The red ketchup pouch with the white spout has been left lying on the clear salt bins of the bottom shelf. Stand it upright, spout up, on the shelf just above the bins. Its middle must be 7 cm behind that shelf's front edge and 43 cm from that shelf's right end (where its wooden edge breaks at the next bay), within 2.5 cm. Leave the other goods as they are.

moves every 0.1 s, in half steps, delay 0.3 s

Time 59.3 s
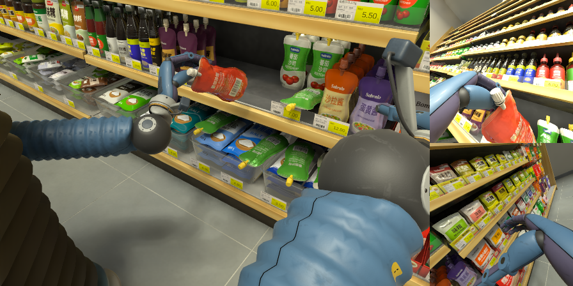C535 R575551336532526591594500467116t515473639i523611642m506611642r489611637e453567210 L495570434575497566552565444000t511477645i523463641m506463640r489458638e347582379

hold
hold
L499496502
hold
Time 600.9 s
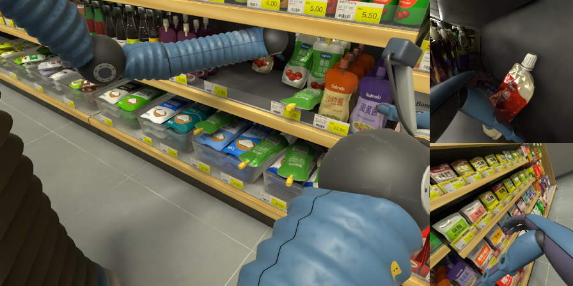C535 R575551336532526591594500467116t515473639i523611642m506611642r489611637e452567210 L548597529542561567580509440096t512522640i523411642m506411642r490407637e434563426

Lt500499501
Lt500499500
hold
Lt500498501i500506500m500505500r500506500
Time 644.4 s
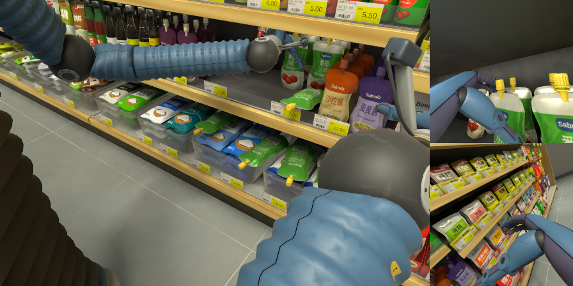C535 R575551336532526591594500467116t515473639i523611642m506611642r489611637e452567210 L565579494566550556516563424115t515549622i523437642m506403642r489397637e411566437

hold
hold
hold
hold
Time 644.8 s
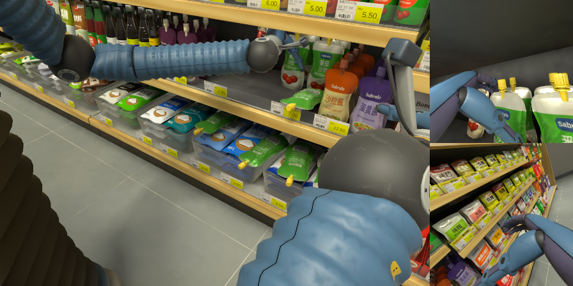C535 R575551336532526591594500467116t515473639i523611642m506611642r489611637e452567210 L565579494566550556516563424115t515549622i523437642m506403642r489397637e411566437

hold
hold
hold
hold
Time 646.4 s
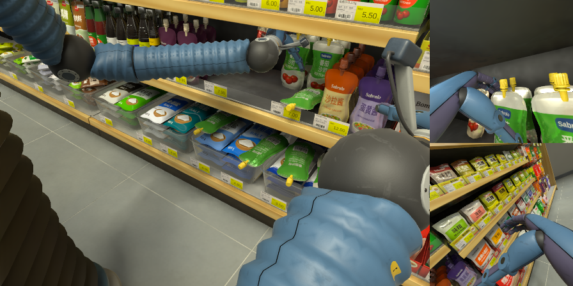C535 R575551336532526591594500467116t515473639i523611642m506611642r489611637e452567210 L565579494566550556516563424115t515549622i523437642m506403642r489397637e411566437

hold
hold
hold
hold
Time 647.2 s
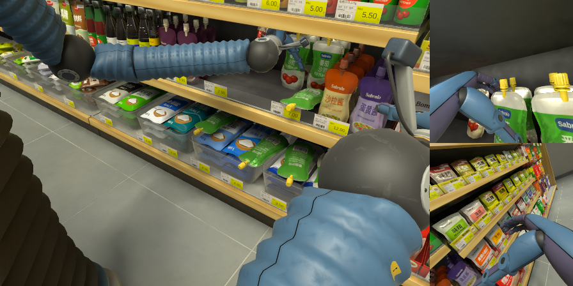C535 R575551336532526591594500467116t515473639i523611642m506611642r489611637e452567210 L565579494566550556516563424115t515549622i523437642m506403642r489397637e411566437

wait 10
L498494499
L493488501501500498500
L489482506502500496500
L483480508502500495500
L478480510502500495500
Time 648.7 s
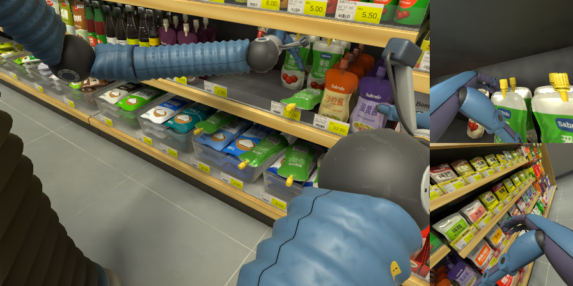C535 R575551336532526591594500467116t515473639i523611642m506611642r489611637e452567210 L565578494566550556517563424115t515549622i523437642m506403642r489397637e410566438

L467486515501498494500e475500515
L458492520499496493500e470500513
L452500522498494490500e467504505
L451504520496490489500e470508497
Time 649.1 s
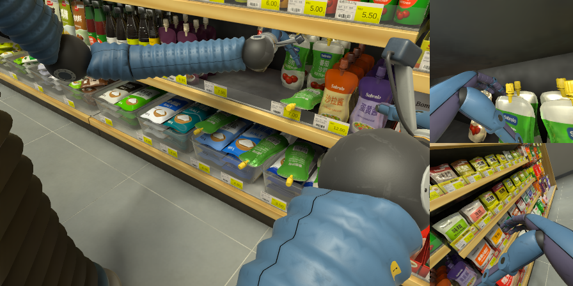C535 R575551336532526591594500467116t515473639i523611642m506611642r489611637e452567210 L561575496568547556519563425115t515549622i523437642m506403642r489397637e406566440

L451516520492486488500e478514486
L455520521488484483500e487516474
L456526519485480480500e495518467
L458528520485478480500
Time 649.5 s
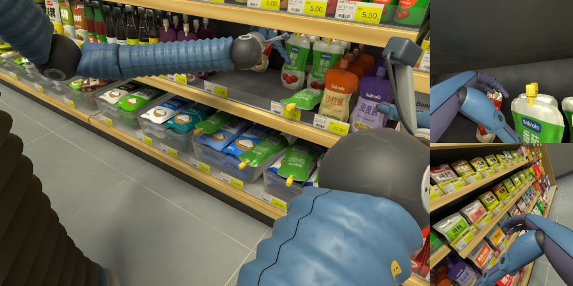C535 R575552336532526591594500467116t515473639i523611642m506611642r489611637e452567210 L550577502568544560529559424115t515549622i523437642m506403642r489397637e399567440

L461530517482476481500
L466524517482476481500
L469522514482476483500
L469522514482474483500
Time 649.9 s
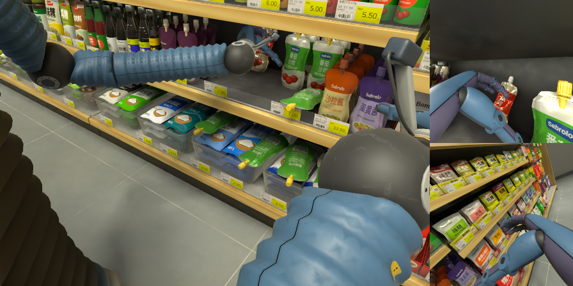C535 R575551336532526591594500467116t515473639i523611642m506611642r489611637e452567210 L541584506564541564548544424115t515549622i523437642m506403642r489397637e398571433

L472520513479474484500
L474516513480474486500
L477512512482476487500
L479514508482478487500
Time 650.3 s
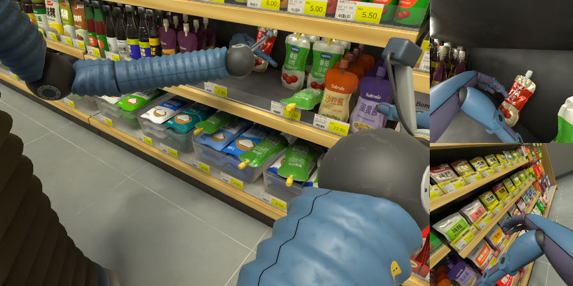C535 R575551336532526591594500467116t515473639i523611642m506611642r489611637e452567210 L535589510559542569564528428115t515549622i523437642m506403642r489397637e401574425

L483510508486484492500e522500486
L489504504492488494500e516498494
hold
L498496499498498499500
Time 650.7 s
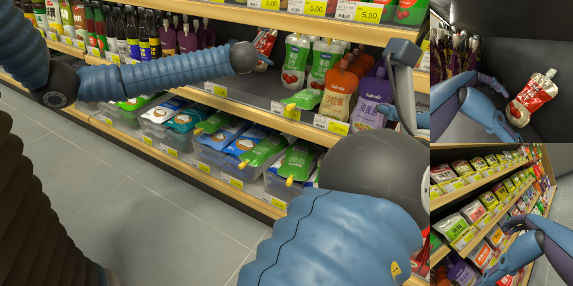C535 R575551336532526591594500467116t515473639i523611642m506611642r489611637e452567211 L530593512551547572577512437114t515549622i523437642m506403642r489397637e406576419

hold
hold
hold
Li500498501
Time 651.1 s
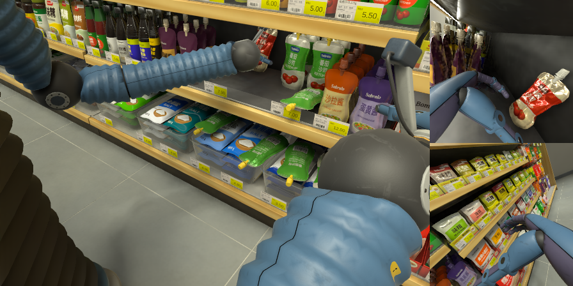C535 R575551336532526591594500467116t515473639i523611642m506611642r489611637e452567210 L529594513550548572579508440115t515549622i523437642m506403642r489397637e407575419

Lt500496505i501486503m500498500
Lt500488511i501472503m500493500r500498500
Lt500485512i499467500m500489500r500494500
Lt500485510i499468497m500489500r500492500
Li499479497
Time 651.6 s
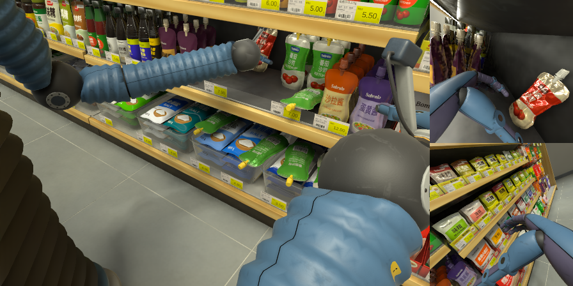C535 R575551336532526591594500467116t515473639i523611642m506611642r489611637e452567210 L529594513550548572579509440116t515545628i524422645m506400642r489397637e407575419

Lt500493503
Lt500496502
hold
L503496503499500502500t500493503i500504500m500503500r501504500
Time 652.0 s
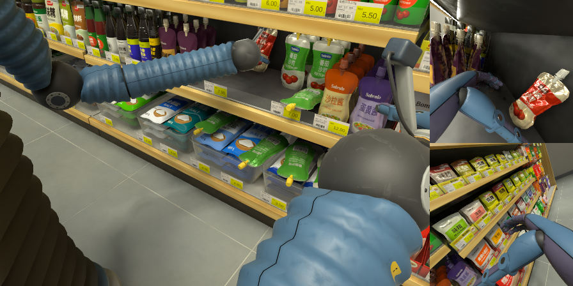C535 R575551336532526591594500467116t515473639i523611642m506611642r489611637e452567210 L529594513550548572579509440116t515529638i523389642m506390642r489389637e407575419

L509498513498500504500t500493503i500507500m500507500r501508500
L518498524497500507500i500510500m500510500r500510500
L523500531494498508500t500495501i500504500m500505500r500505500
L527498532494498508500t499496500i500504500m500505500r500504500
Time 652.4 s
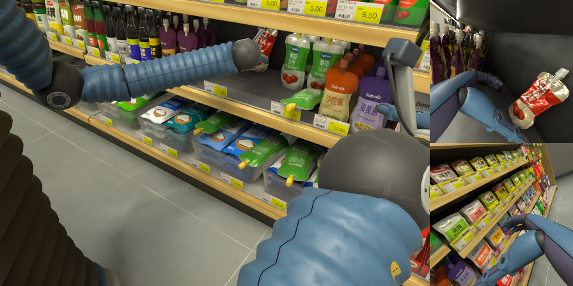C535 R575551336532526591594500467116t515473639i523611642m506611642r489611637e452567211 L530594514549549572579509440114t515522641i523393642m506393642r490393637e408575420

L527500532494498508500t499499500i501500500m500501500
L525500531494500508500t500497501i500504500m500502500
L522498528495500506500t500500499i500501500
L519498526t500499500
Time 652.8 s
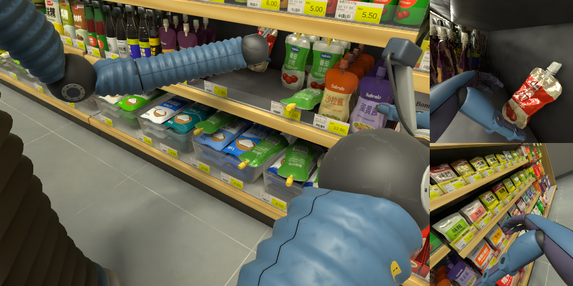C535 R575551336532526591594500467116t515473639i523611642m506611642r489611637e452567211 L535595521545555570579512440102t515517642i523399642m506400642r490400637e417571423

L520496524498498504500t500495501i500502500m500502500
L518496524498500504500t500500499i500501500m500501500
L519496522498500504500t500501499
L517498521497500503500i500499500m500499500
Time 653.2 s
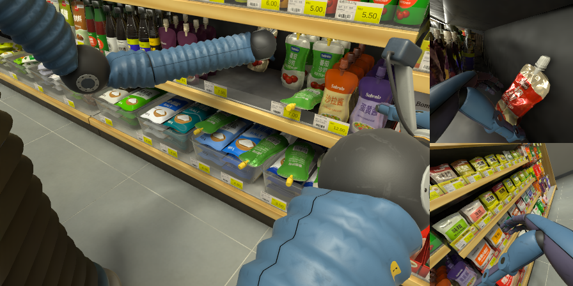C535 R575551336532526591594500467116t515473639i523611642m506611642r489611637e452567210 L540597527542559569579513441099t515515642i523401642m506401642r490400637e425567426

L516496518e528480515
L509496513499500502500e520484514
Le512492508
hold
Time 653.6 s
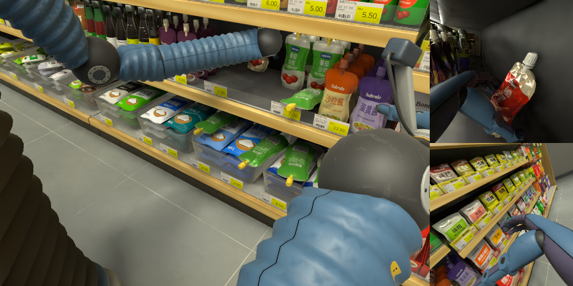C535 R575551336532526591594500467116t515473639i523611642m506611642r489611637e452567210 L544597532541561568579514440100t515516641i523401642m506401642r490400637e430563428

hold
hold
hold
hold
Lt500497500i500501500m500502500r500503500
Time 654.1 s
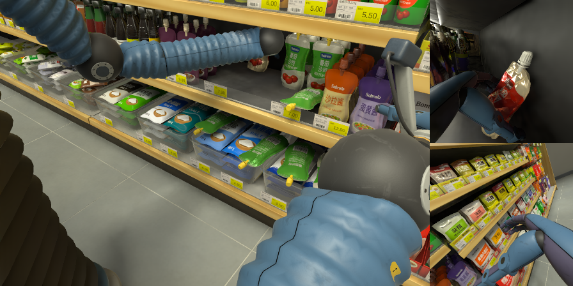C535 R575551336532526591594500467116t515473639i523611642m506611642r489611637e452567210 L544597532541561568579514440100t515516641i523401642m506401642r490400637e431563429

Lt500496503i500505500m500505500r500506500
Lt500491501i500508500m500509500r500509500
Lt500488500i500510500m500510500r500510500
Lt500488499i500511500m500511500r500510500
Lt500498499i500511500m500511500r500510500
Lt500498500i500511500m500511500r500511500
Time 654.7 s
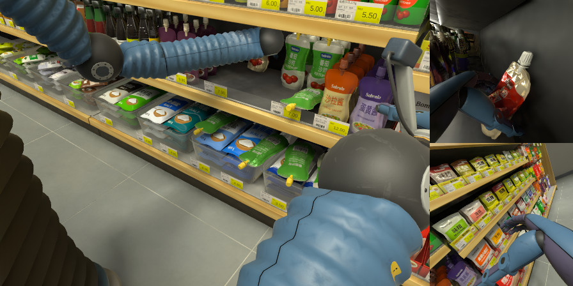C535 R575551336532526591594500467116t515473639i523611642m506611642r489611637e452567210 L544597532541561568579514440078t515504643i523411642m506412642r490412637e431563429

Li500510500m500510500r500511500
Lt501493499i500510500m500510500r500511500
Lt500492501i500505500m500506500r500505500
Lt500499500i500501499m500502499r500506500
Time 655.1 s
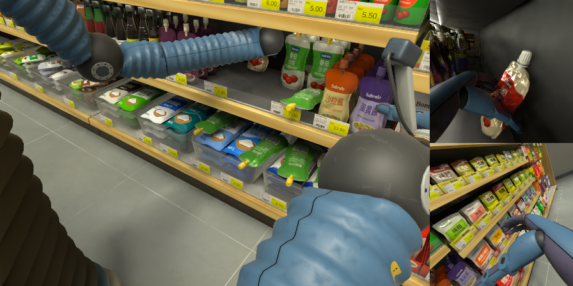C535 R575551336532526591594500467116t515473639i523611642m506611642r489611637e452567210 L544597532541561568579514440066t515504642i523424642m506423643r490422637e431563429

Lt500495501i500503499m500502499r500507499
Lt500491502i500506499m500504499r500508499
Lt500488503i500508499m500505499r500504499
Lt500489502
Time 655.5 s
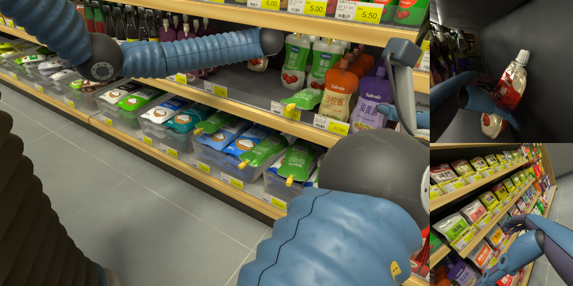C535 R575551336532526591594500467116t515473639i523611642m506611642r489611637e452567210 L544597532541561568579514440060t515501642i523427642m506426642r490427638e431563429

Lt500490502m500504499
Li499505499m500504499r500503499
Lt500491501m500504499r500503499
Lm500504499
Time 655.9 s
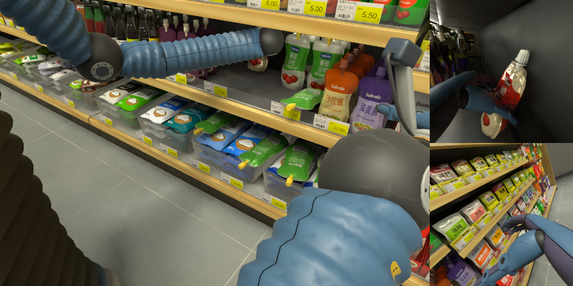C535 R575551336532526591594500467116t515473639i523611642m506611642r489611637e452567210 L544597532541561568579514440050t515495644i523432642m506429642r489428638e431563429

Li500505499r500503499
Lt501492501i500506499m500504499
Lt501491501m500504499r500503499
Lm500504499
Lm500504499
Lt501491501i499506499m500505499r500502499
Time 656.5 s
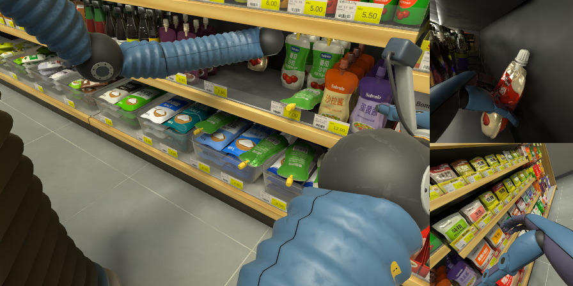C535 R575551336532526591594500467116t515473639i523611642m506611642r489611637e452567210 L544597532541561568579514440047t514494644i523433642m506431642r489427638e431563429

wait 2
Lt501491501i500506499
Lr500502499
hold
Li499506498m500505499
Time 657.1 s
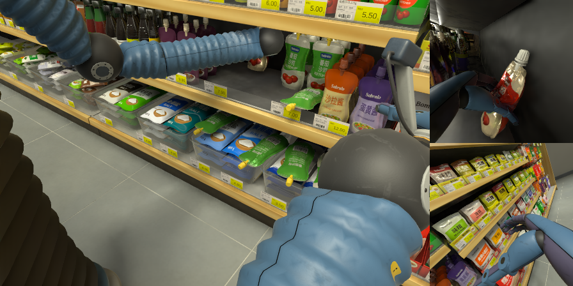C535 R575551336532526591594500467116t515473639i523611642m506611642r489611637e452567210 L544597532541561568579514440043t514492644i522435642m506433642r489426638e431563429

Lt501491501
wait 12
Li500506499
hold
hold
hold
hold
Lt501490501
hold
hold
Lm500505499
hold
hold
hold
Li500507498
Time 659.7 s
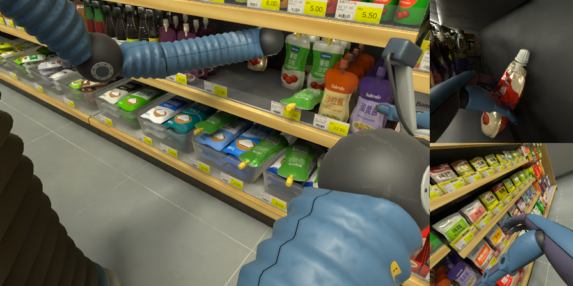C535 R575551336532526591594500467116t515473639i523611642m506611642r489611637e452567210 L544597532541561568579514440042t515491644i523435642m506433642r489426638e431563429

hold
hold
hold
hold
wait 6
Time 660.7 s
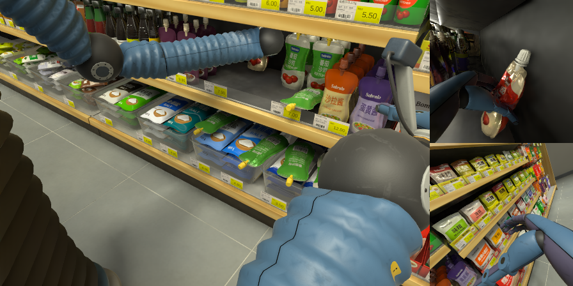C535 R575551336532526591594500467116t515473639i523611642m506611642r489611637e452567210 L544597532541561568579514440042t515491644i523436642m506433642r489426638e431563429

hold
hold
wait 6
L497494497502500496500
L495492496505500494500
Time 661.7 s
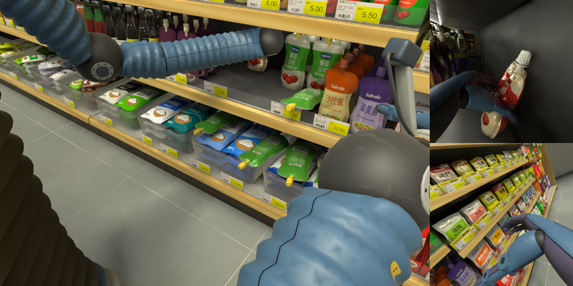C535 R575551336532526591594500467116t515473639i523611642m506611642r489611637e452567210 L544597532541561568579514440042t515491644i523436642m506433642r489426638e431563429

L494494495507500490500
L494492493508502488500
L493492492508502488500
L490494493508502488500
L492494494509502489500
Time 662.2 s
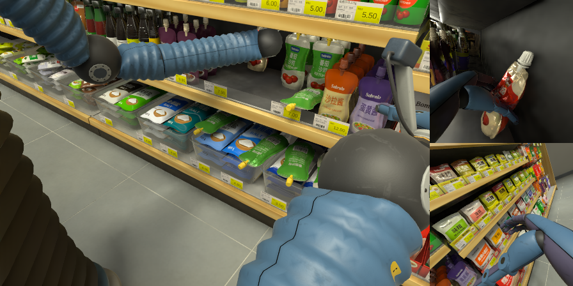C535 R575551336532526591594500467116t515473639i523611642m506611642r489611637e452567210 L544597532544556570580512441042t515491644i523436642m506434642r489426638e428564429

L493492492509502489500
L493492492508500488500
L492494494508500488500
L492492494509500489500
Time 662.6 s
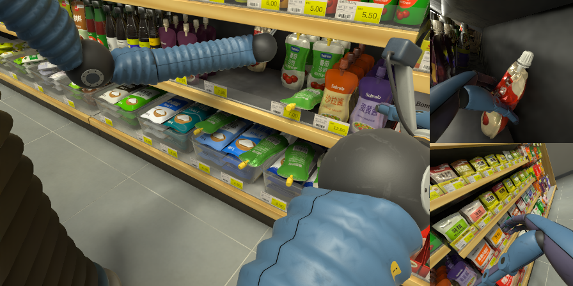C535 R575551336532526591594500467116t515473639i523611642m506611642r489611637e452567210 L543596531549548573579509440041t515491644i523436642m506434642r489426638e424567428

L493494492509502489500
L493492492509502491500
L494494495506500492500
hold
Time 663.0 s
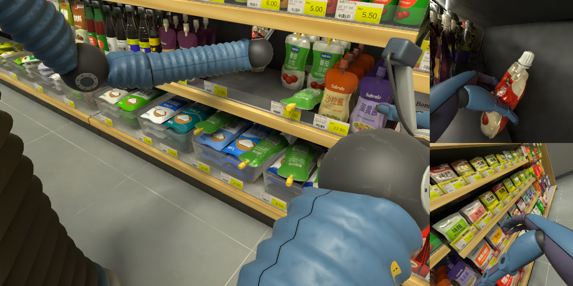C535 R575551336532526591594500467116t515473639i523611642m506611642r489611637e452567210 L541595530553539575580506440041t515491644i523436642m506434642r489426638e420568427

L498494499
hold
hold
hold
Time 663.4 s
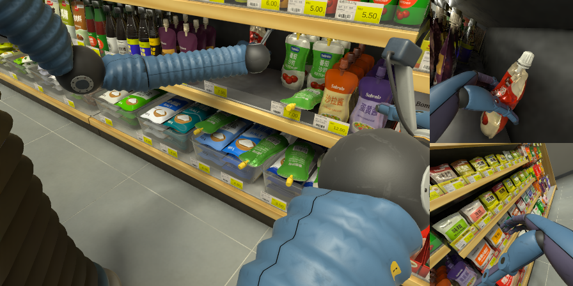C535 R575551336532526591594500467116t515473639i523611642m506611642r489611637e452567210 L540595529555534576580505440041t515491644i523436642m506434642r489426638e419569427

hold
hold
hold
hold
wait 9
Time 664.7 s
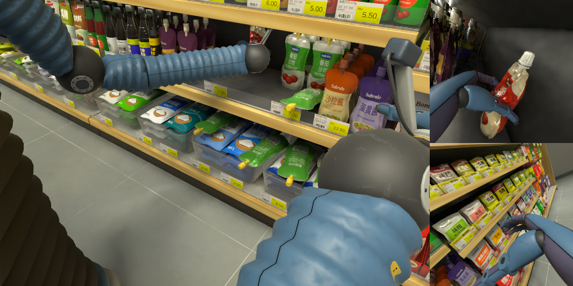C535 R575551336532526591594500467116t515473639i523611642m506611642r489611637e452567210 L540595529555534576580505440041t515491644i523436642m506434642r489426638e419569427

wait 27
L497496497503500499500
L495498496503502497500
L495500496503502497500
L495498496504500495500
L495498496504500495500
L494496495506500496500
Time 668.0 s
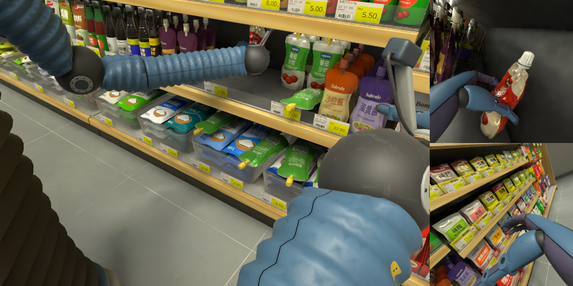C535 R575551336532526591594500467116t515473639i523611642m506611642r489611637e452567210 L540595529556532576580505440041t515491644i523436642m506434642r489426638e418569427

L494496495507500494500
L494498495505500494500
L495496496504500495500
L496496494504500495500
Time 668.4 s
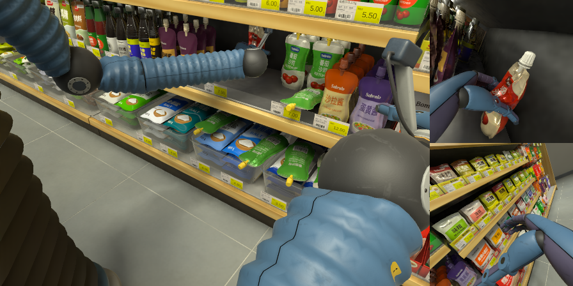C535 R575551336532526591594500467116t515473639i523611642m506611642r489611637e452567210 L539595528557528577580505440041t515491645i523436642m506434642r489426638e417570426

L496496494504502495500
L496496494504502495500
hold
hold
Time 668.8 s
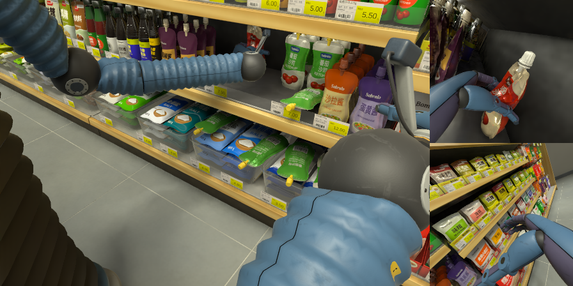C535 R575551336532526591594500467116t515473639i523611642m506611642r489611637e452567210 L539595528558523578580504440041t516491645i523436642m506434642r489426638e416570426

L498496499
hold
hold
hold
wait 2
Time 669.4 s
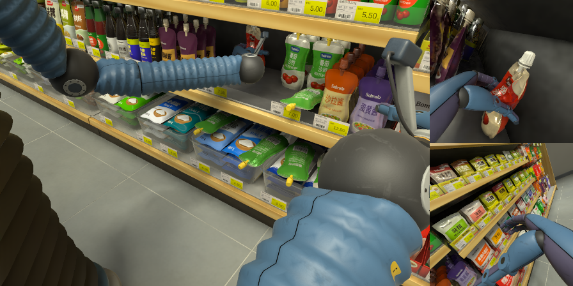C535 R575551336532526591594500467116t515473639i523611642m506611642r489611637e452567211 L538595527559521578579504439041t516491645i523436642m506434642r489426638e415570426

hold
hold
hold
hold
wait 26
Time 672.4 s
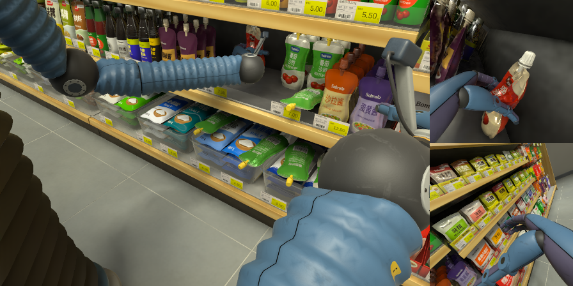C535 R575551336532526591594500467116t515473639i523611642m506611642r489611637e452567210 L538595527559521578579504439041t516491645i523436642m506434642r489426638e415570426

hold
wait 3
L499498497
L499498497501498498500
L497498497e505496504
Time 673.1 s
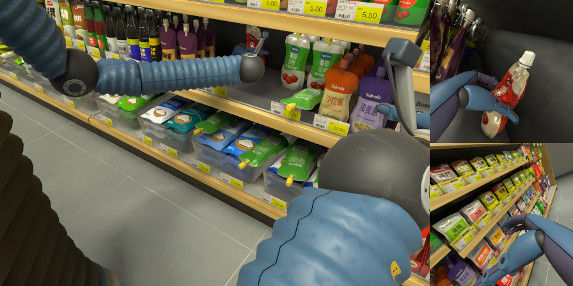C535 R575551336532526591594500467116t515473639i523611642m506611642r489611637e452567210 L538595527559521578579504439041t516491645i523436642m506434642r489426638e415570426

L497500497
hold
hold
hold
